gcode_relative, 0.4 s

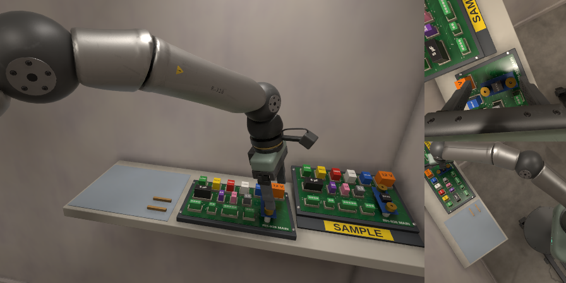R 767 -211 87, 27 -14 -95, -90 -38 -20, 84. Base. Camera 323 -486 401, 61 70 -37, 77 -63 6

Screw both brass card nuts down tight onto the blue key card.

G91 G1 X-11.5 Y-2.8 Z0.6 A22.9 B4.7 C-25.6 S30.1
